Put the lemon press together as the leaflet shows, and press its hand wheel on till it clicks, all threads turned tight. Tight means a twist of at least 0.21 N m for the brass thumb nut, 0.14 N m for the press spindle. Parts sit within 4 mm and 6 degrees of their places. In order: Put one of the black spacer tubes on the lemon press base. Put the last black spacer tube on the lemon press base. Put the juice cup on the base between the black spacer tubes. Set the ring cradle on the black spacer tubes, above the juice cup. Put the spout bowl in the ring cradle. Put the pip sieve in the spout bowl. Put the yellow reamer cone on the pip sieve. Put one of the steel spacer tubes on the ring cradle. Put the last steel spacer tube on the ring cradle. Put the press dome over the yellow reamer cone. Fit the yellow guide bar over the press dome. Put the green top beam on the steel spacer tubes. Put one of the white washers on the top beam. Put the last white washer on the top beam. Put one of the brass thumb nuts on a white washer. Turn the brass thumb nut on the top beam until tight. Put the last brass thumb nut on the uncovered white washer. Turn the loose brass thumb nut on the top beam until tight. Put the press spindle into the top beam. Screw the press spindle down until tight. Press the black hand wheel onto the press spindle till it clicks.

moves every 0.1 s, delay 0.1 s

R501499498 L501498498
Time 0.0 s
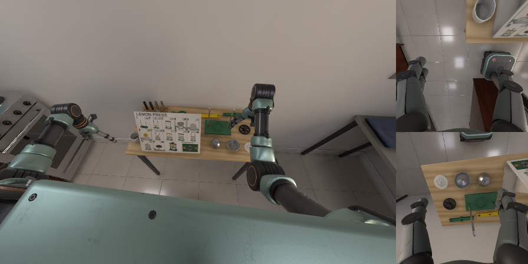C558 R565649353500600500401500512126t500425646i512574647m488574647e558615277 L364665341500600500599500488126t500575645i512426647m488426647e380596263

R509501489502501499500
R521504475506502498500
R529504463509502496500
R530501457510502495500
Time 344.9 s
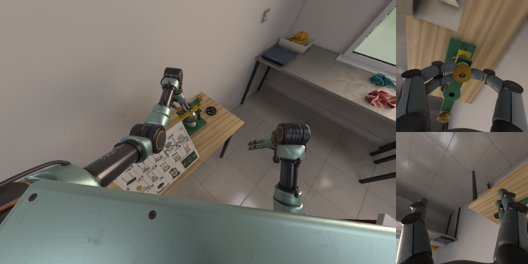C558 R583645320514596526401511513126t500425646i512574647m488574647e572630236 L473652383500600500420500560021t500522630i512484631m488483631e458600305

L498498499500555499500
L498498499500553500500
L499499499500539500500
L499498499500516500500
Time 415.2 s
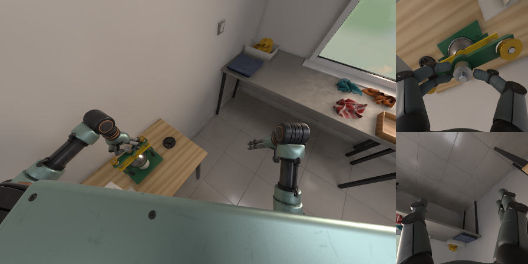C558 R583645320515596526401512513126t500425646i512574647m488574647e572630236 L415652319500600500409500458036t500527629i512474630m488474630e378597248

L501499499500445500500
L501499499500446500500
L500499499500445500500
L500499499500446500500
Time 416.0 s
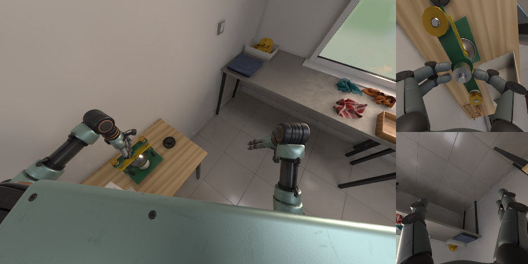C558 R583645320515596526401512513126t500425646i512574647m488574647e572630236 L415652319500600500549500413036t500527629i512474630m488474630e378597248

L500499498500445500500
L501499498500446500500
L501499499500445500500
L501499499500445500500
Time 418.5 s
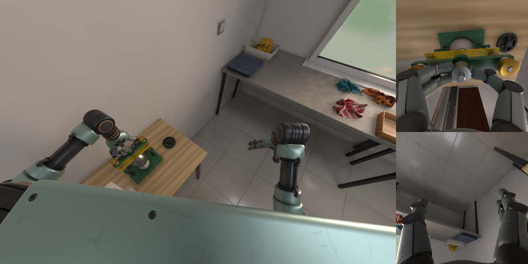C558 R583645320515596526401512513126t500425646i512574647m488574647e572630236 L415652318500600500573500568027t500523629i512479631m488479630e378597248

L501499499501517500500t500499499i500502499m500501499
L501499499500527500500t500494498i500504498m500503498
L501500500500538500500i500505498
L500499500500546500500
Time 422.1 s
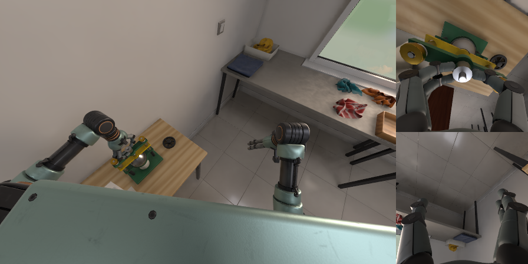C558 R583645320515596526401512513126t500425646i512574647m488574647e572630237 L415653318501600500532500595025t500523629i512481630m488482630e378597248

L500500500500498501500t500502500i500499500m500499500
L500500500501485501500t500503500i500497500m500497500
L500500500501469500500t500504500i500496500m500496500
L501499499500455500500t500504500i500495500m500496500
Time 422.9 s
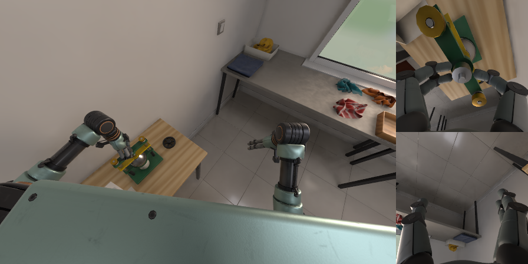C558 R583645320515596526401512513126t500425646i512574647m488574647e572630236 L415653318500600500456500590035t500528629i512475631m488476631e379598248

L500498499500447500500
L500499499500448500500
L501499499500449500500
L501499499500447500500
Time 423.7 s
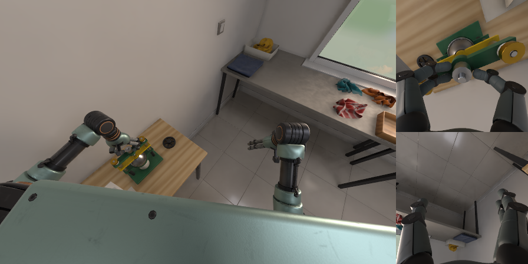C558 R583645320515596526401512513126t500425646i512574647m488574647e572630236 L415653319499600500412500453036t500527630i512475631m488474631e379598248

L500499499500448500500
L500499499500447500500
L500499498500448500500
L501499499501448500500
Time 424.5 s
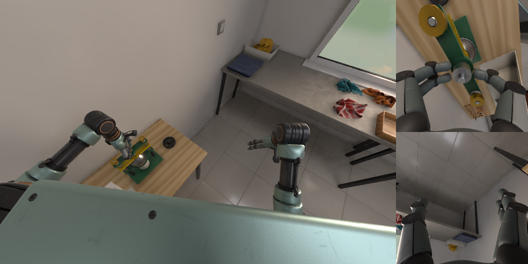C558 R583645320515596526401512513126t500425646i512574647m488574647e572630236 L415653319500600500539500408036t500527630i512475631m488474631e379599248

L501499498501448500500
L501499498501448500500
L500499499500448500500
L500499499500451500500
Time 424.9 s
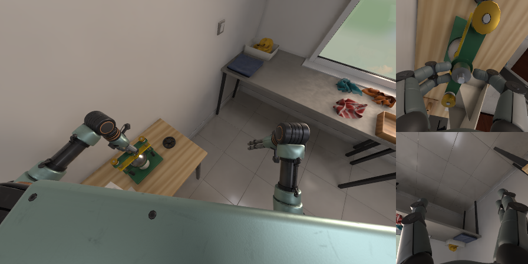C558 R583645320515596526401512513126t500425646i512574647m488574647e572630236 L415653318500600500596500473036t500527630i512475631m488474631e379598248

L500499499500470500500
hold
L501499499500498500500
hold
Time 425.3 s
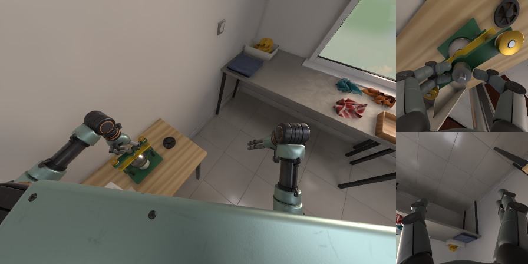C558 R583645320515596526401512513126t500425646i512574647m488574647e572630236 L415653318500600500598500520036t500527630i512475631m488474631e379598248

hold
L500498499500501500500t500495500i500504500m500504500
Lt500494500i500505500m500505500
L500499499500502500500i500505500m500505500
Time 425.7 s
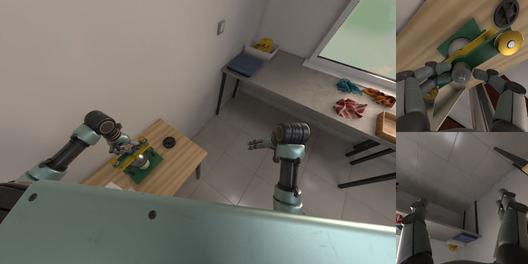C558 R583645320515596526401512513126t500425646i512574647m488574647e572630236 L415653319500600500598500520034t500526630i512475631m488475631e379598248

L501499498501503500500t500502500i500505500m500505500
L500499498501505500500i500505500m500505500
L500499498500509500500t500501499i500501499m500501499
L501500499500517500500t500496498i500503498m500502498
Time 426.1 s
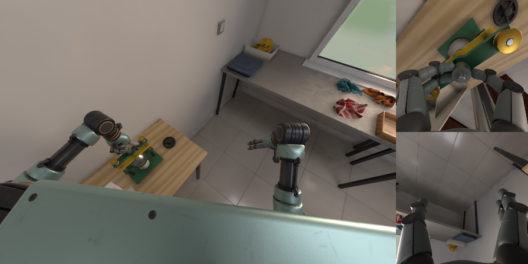C558 R583645320515596526401512513126t500425646i512574647m488574647e572630236 L415653318500600500599500515027t500525630i512480631m488480631e378597248

L502499499500526500500t500493497i500505497m500504498
L501499499500539500500t500493497m500505498
L501499499500549500500t500492497i500507497m500507498
L501499499500553500500i500508497
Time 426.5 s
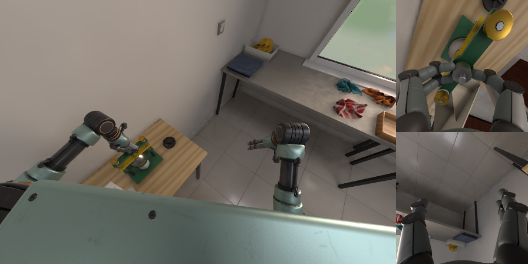C558 R583645320515596526401512513126t500425646i512574647m488574647e572630236 L415653318500600500597500475025t500523629i512481630m488481630e379598248

L501499499500554500500
L501499499500553500500
L501499499500554500500
L501499499500555500500
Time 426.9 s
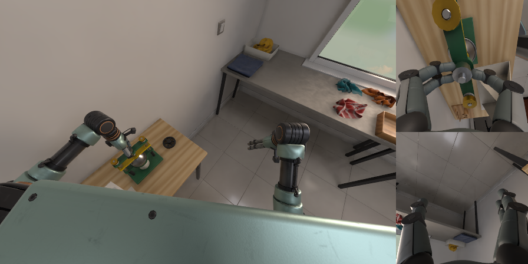C558 R583645320515596526401512513126t500425646i512574647m488574647e572630237 L415654319500600500550500413024t500522629i512481631m488481630e379598248

L501499499500553500500
L501499499500553500500
L501499499500553500500
L501499498500553501500
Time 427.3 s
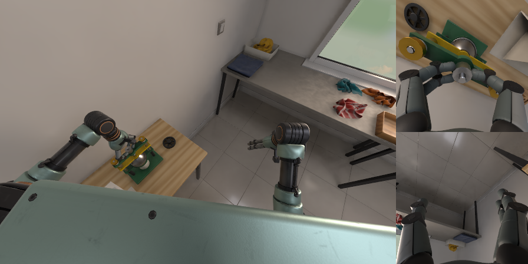C558 R583645320515596526401512513126t500425646i512574647m488574647e572630237 L415654319500600500469500405024t500523629i512481631m488481630e379598248

L501499498500555501500
L501499498499555500500
L500499499499553500500
L501500499500539500500
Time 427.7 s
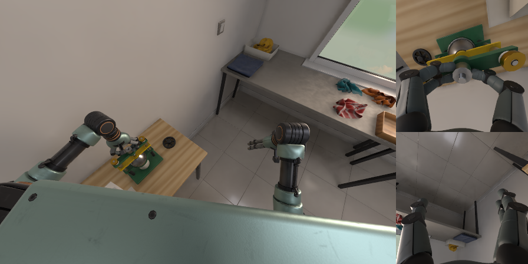C558 R583645320515596526401512513126t500425646i512574647m488574647e572630236 L415654319500600500410500457024t500523629i512481631m488481631e379598248

L501499499500526501500
L501499498500519501500
L501499498500494500500
hold
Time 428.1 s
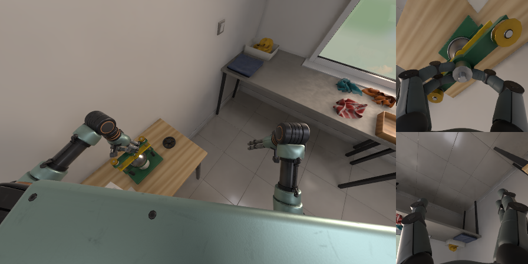C558 R583645320515596526401512513126t500425646i512574647m488574647e572630236 L415654319500600500400500501024t500523629i512481631m488483630e380599248

hold
hold
hold
L501499498500503500500t500491496i500509496m500506497
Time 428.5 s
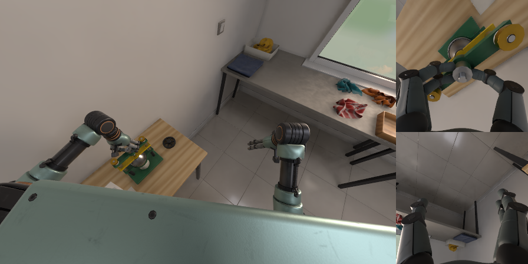C558 R583645320515596526401512513126t500425646i512574647m488574647e572630236 L415654319500600500401500489024t500523629i512481631m488483630e379599248

L501499498501507500500t500486493i500513494m500510495
L501499498501508500500t500484492i500514493m500511494
L500499498500508500500t500483492i500515493m500512494
L500499498500508501500
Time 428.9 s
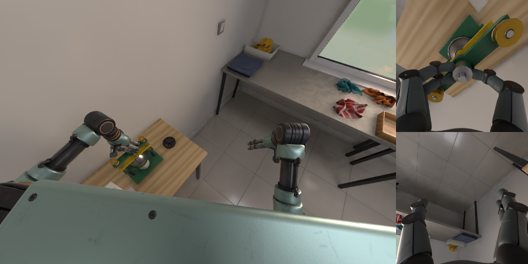C558 R583645320515596526401512513126t500425646i512574647m488574647e572630236 L415654319501600501400501499024t500523629i512481631m488483630e379598247

L501499498500507501500
L501499498500505500500
L500499498500503500500
L500499498500503501500
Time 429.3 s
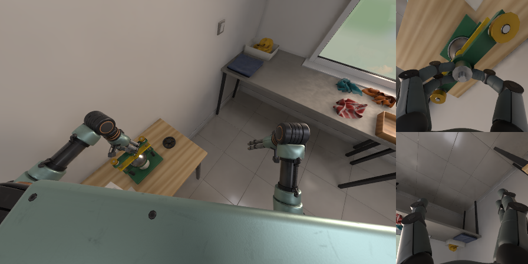C558 R583645320515596526401512513126t500425646i512574647m488574647e572630236 L415654319501600501400501507023t500522629i512480631m488483631e379598248

hold
L501499497500502500500
L500499497500503500500
hold
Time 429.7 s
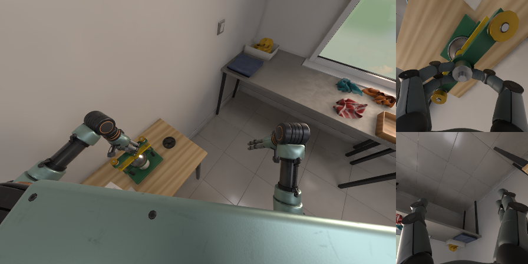C558 R583645320515596526401512513126t500425646i512574647m488574647e572630236 L415654319501600501400501509023t500522630i512480631m488483631e379598248

hold
L501498497500493501500t500488494i500513494m500509495
L501498497500486501500t500496498i500505498m500503498
L501497498500490500500t500501500i500499500m500499500
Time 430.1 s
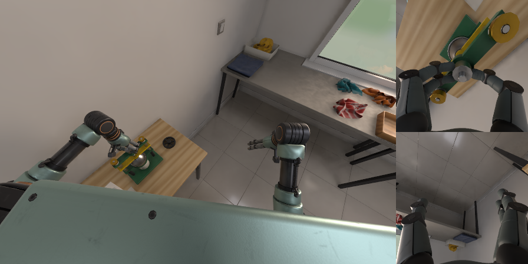C558 R583645320515596526401512513126t500425646i512574647m488574647e572630236 L415654319500600500400500506023t500522630i512481631m488483631e379598247

L501494498t500502500i500497500m500498500
L501483498t500503500i500496500m500497500
L501474500t500504500i500495500m500496500
L499478508t500510501i500490500m500488500
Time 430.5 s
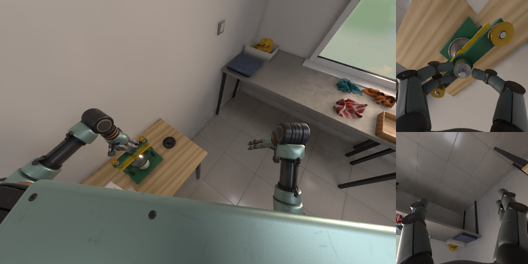C558 R583645320515596526401512513126t500425646i512574647m488574647e572630236 L415649319500600500400500498029t500525630i512478631m488480631e377595249

L497488518t500507501
L497496532500501500500t500505500i500494499
L498503542500502501500t500501499
L504509546500503501500t500500499
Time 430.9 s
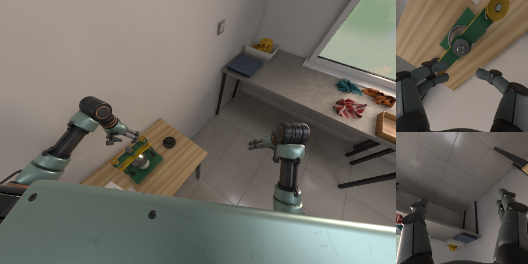C558 R583645320515595526402512513126t500425646i512574647m488574647e572630237 L414645330501600500400501499046t500533630i512469631m488470631e382600256

L510514545500504501500
L518520540501504501500
L524525533501504501500
L529530527501504501500
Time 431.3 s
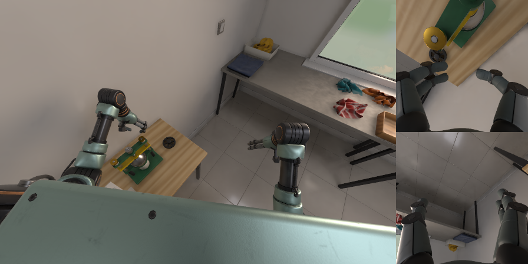C558 R583645320515596526402512513126t500425646i512574647m488574647e572630236 L419653348501600500400501504047t500533630i512469631m488469631e405615271

L531533521501504501500
L532536516501505501500
L533538511501505501500
L532540507501504501500
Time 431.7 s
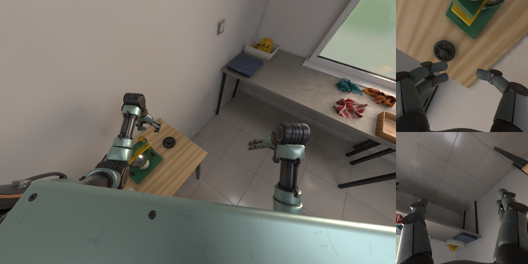C558 R583645320515596526401512513126t500425646i512574647m488574647e572630236 L433668358500600499401500511047t500533630i512469631m488469631e425620279

L529541503501503501500
L527543500501502500500
L524542498501502500500
L518537497
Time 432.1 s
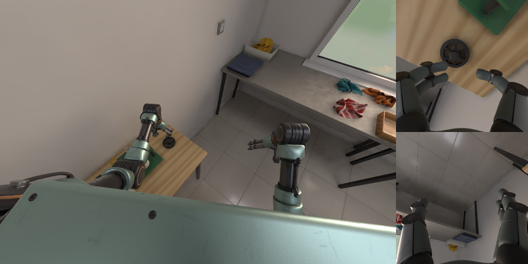C558 R583645320515596526401512513126t500425646i512574647m488574647e572630236 L445687360500600499401500515047t500533630i512469631m488469631e438622280

L512529497
L506516498
L501505498
hold
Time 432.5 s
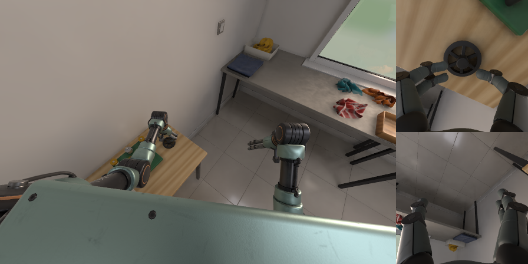C558 R583645320514596526401512513126t500425646i512574647m488574647e572630236 L450697359499600500401499516047t500533630i512469631m488469631e443621281

hold
hold
L500499499
L500500499t500497500i500504500m500505500
L500505500t500496500i500505500
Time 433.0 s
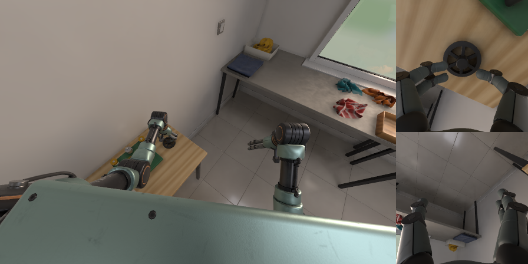C558 R583645320515596526401512513126t500425646i512574647m488574647e572630236 L450697359500600500401499516047t500533630i512469631m488469631e443621281

L500510500i500505500m500505500
L499512499t500494500i500505500m500505500
L499512500i500505500m500505500
L500511500i500505500m500505500
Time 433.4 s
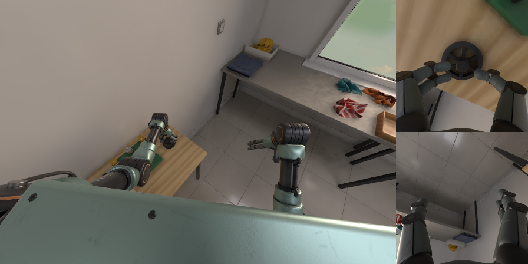C558 R583645320515596526401512513126t500425646i512574647m488574647e572630236 L450701359499600500401500516037t500528630i512474631m488474631e443621283

L500509499t500497500i500505500m500505500
L500507499i500505500m500505500
L500506499t500497500i500505500m500505500
Lt500496500i500505500m500505500
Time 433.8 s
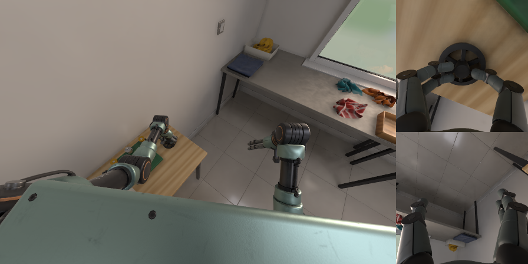C558 R583645320515596526401512513126t500425646i512574647m488574647e572630236 L450706359499600500401499516027t500524630i512480630m488480631e444619285

Lt500496500i500505500m500505500
Lt500501499i500505500m500501499
Lt500495497i500504498m500505497
Lt500489493i500508495m500509495
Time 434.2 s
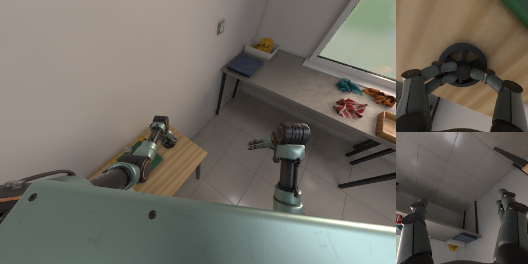C558 R583645320515596526401512513126t500425646i512574647m488574647e572630236 L450707359500600500401499516022t500523630i512484631m488484631e444619285

Lt500485492i500509494m500510495
hold
Lt500485493i500511494m500512494
Li500512494m500513494
